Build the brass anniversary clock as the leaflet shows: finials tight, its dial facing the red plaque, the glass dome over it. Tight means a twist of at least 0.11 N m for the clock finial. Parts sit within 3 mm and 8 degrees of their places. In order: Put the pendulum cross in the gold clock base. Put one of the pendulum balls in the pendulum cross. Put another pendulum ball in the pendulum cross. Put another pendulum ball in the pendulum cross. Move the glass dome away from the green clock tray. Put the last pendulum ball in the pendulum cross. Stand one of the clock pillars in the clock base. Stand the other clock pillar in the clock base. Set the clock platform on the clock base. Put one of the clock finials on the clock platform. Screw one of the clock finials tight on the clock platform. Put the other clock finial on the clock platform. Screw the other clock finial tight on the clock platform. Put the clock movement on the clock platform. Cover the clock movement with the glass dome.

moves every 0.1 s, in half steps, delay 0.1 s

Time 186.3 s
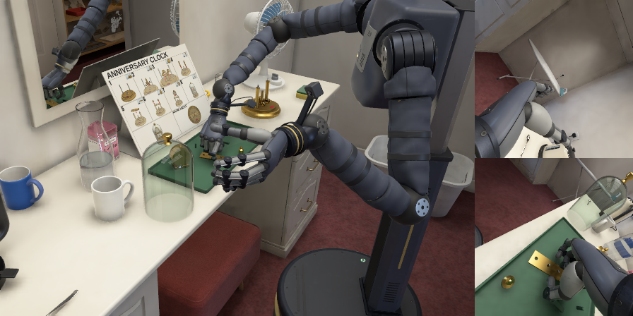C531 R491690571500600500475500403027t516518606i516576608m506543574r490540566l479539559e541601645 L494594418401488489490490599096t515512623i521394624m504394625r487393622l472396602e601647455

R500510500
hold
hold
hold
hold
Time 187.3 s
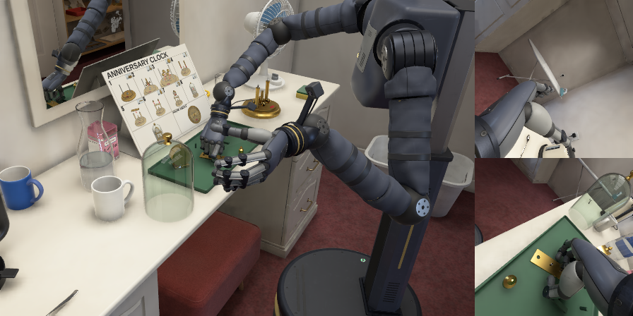C531 R491690571500600500475500403022t518521606i517571608m506543574r490540566l479539559e541602644 L494594418401488489490490599096t515512623i521394624m504394625r487393622l472396602e601647455

Ri500495500
Rt498498500i500498500
Rt499502499i501498499m500500499r500500499
Rt499504499i501497498m500500497r500500497l500501499
Rt499505499i500496498l500501498
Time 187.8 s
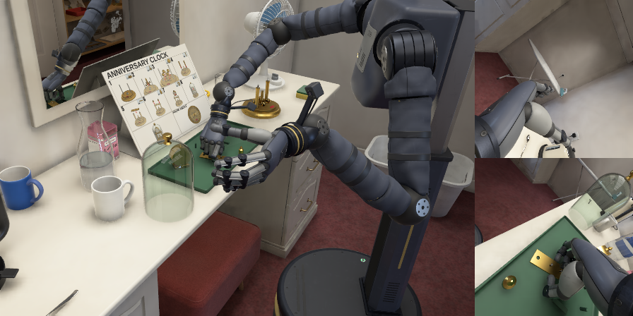C531 R491691570500600500475500403018t518522606i518567607m506543573r490540565l479539559e541602644 L494594418401488489490490599096t515512623i521394624m504394625r487393622l472396602e601647455

Rt499504499i500496499m500500497r500500497l500500498
Rt499504499i500495499m500500497r500501498l500500498
Rt500505499r500501498l500500498
R498500500i501493498m500500497r500501498l500501498
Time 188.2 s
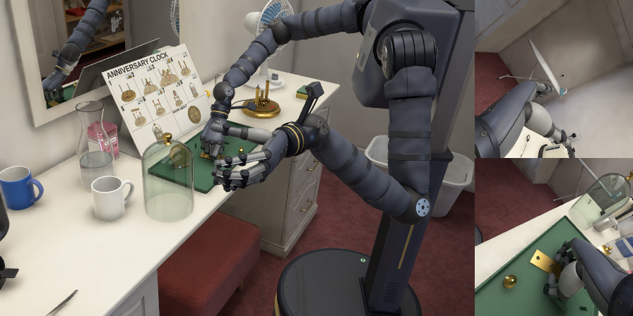C531 R491690571500600500475500403016t518524607i517567608m506544569r490541562l478540556e541602645 L494594418401488489490490599096t515512623i521394624m504394625r487393622l472396602e601647455

R498498500500500500500t499506498i501492497r500501497l501501498
R498490500t500507497i502491496m500501498l501501498
R500484500t500508497i502490496m500501498r500501498
R502478500t499506497i501492497m500500497r500501497l500500498
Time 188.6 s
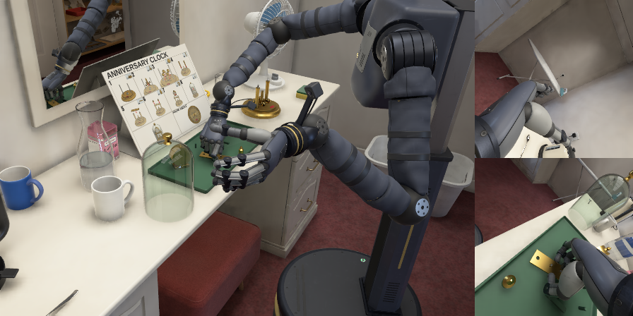C531 R491689571500600500475500403016t518524607i518567608m506544567r490542559l479541554e540600645 L494594418401488489490490599096t515512623i521394624m504394625r487393622l472396602e601647455

R502476500t499505498i501493498m500500497l500500498e496478506
R500482500i501492497
Rt500507497i502491496m500501498r499501498l500501499
Rt500508496i502490495l500501499
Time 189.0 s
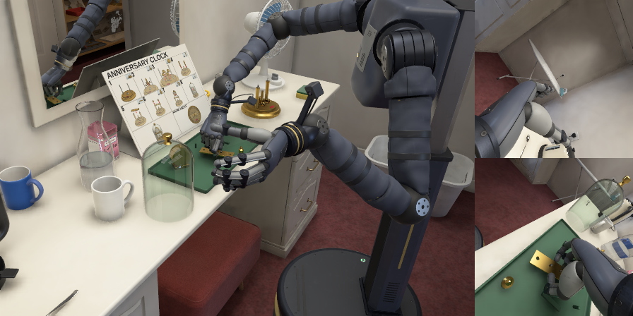C531 R491685571500600500475500403016t517525607i517567608m506545564r490543557l479541552e540597646 L494594418401488489490490599096t515512623i521394624m504394625r487393622l472396602e601646455

Rt500509496i502489495
R502496502t500511495i502488494
R507486515500502500500i502487494
R511472531500506500500
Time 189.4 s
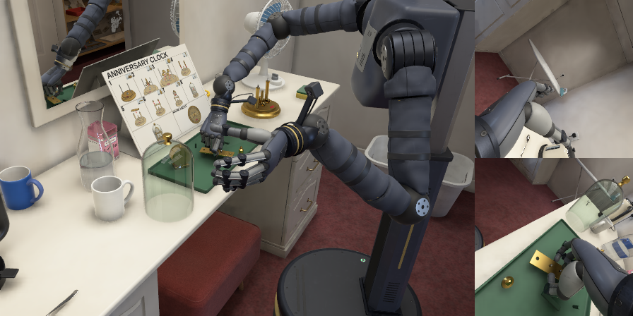C531 R492684573500600500474500404016t517525607i518567608m506545563r490543556l478542551e540596647 L494594418401488489490490599096t515512623i521394624m504394625r487393622l472396602e601646455

R518460546500514500500
R523452556500524500500
R525450562500532500500e529428557
R525450564500536500500e534426553
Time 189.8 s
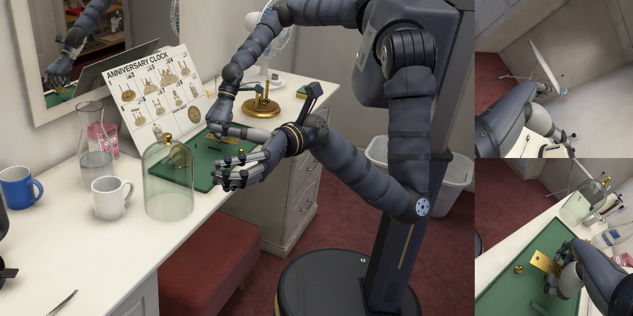C531 R497673585499600500455500410016t517525607i518567608m506545563r490543556l478542551e546585659 L494594418401488489490490599096t515512623i521394624m504394625r487393622l472396602e601646455

R525452562500536498500e542438552
R525456560498536498500
R523462560498538500500
R523466560500538500500
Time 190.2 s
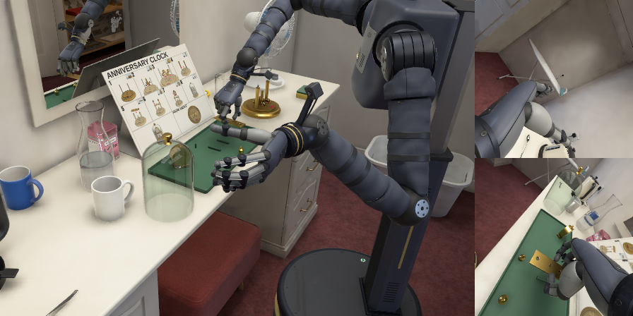C531 R501665597499600499435499424016t517525607i518567608m506545563r490543556l478542551e558576671 L494594418401488489490490599096t515512623i521394624m504394625r487393622l472396602e601647455

R523470560500538498500
R521470558500538498500
R519474556500538500500
R521478556500538500500
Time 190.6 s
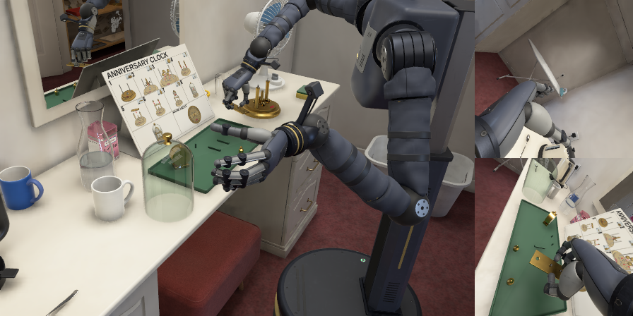C531 R506659610499600499416499445016t517525607i518567608m506545563r490543556l478542551e573577680 L494594418401488489490490599096t515512623i521394624m504394625r487393622l472396602e601647455

R521480558500536500500
R521482560500536500500
R521484560500538498500
R521486560500538498500
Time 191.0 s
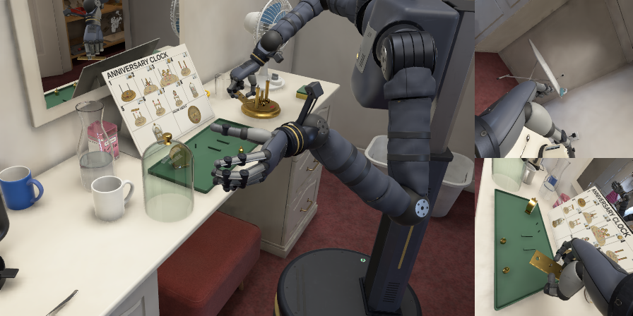C531 R511655623499600499404499471016t517525607i518567609m506545563r490543556l478542551e587578684 L494594418401488489490490599096t515512623i521394624m504394625r487393622l472396602e601647455

R523488560500536500500
R525490560500536500500
R525492562500536500500
R525494564502536500500
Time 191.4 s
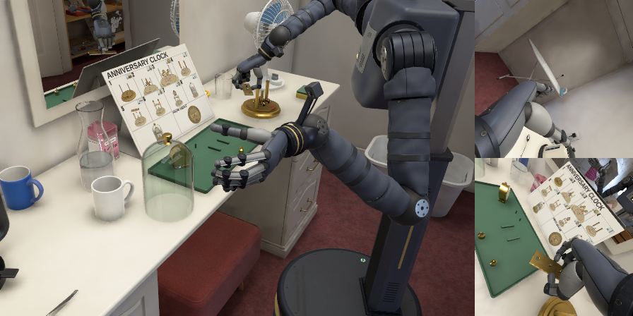C531 R516653636499600499400499498016t517525607i518567609m506545563r490543556l478542551e599577686 L494594418401488489490490599096t515512623i521394624m504394625r487393622l472396602e601647455

R526496566502538500500
R528500569500538500500
R530502573500538500500
R532504577500536500500
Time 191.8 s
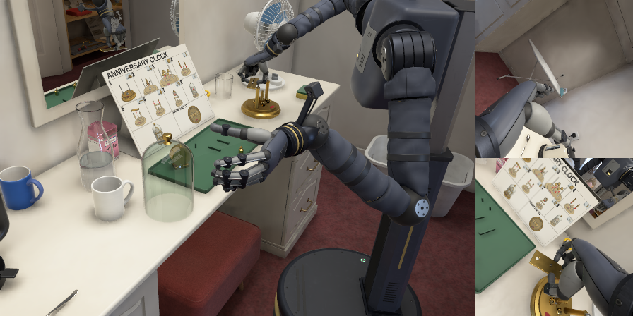C531 R522653651498600499404498526016t517525607i518567609m506545563r490543556l478542551e610576687 L494594418401488489490490599096t515512623i521394624m504394625r487393622l472396602e601647455

R536506577500534500500
R534506575500532500500
R530506569500524500500
R527508559502514498500
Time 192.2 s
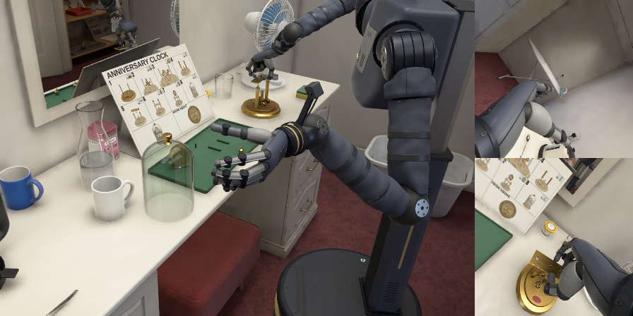C531 R529654667498600499412499548016t517525607i518567609m506545563r490543556l478542551e620574686 L494594418401488489490490599096t515512623i521394624m504394625r487393622l472396602e601647455

R519516538502506498500
R510520519
R503514508
R502504502
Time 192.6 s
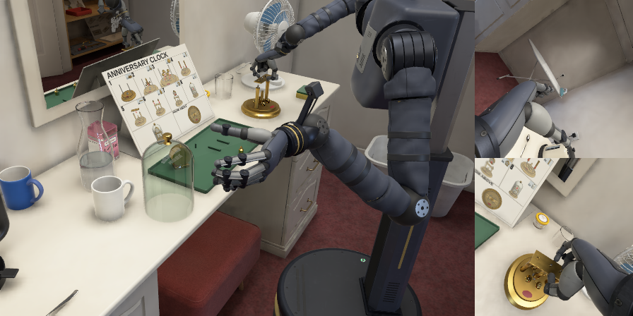C531 R532658673498600500413499550016t517525607i518567609m506545563r490543556l478542551e622573685 L494594418401488489490490599096t515512623i521394624m504394625r487393622l472396602e601647455

hold
hold
hold
R498504498502502498500
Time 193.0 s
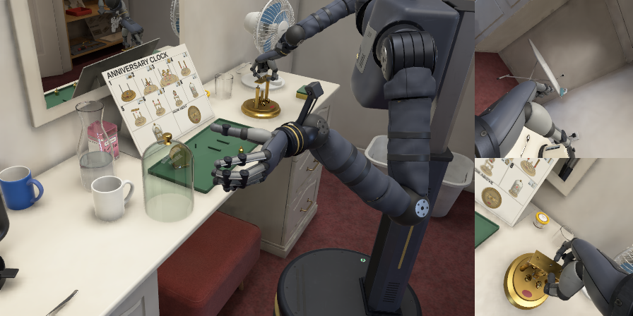C531 R532658673499600500413499550016t517525607i518567609m506545563r490543556l478542551e623573685 L494594418401488489490490599096t515512623i521394624m504394625r487393622l472396602e601647455

R498508498
R498510498502502498500
R500510500
R500508500
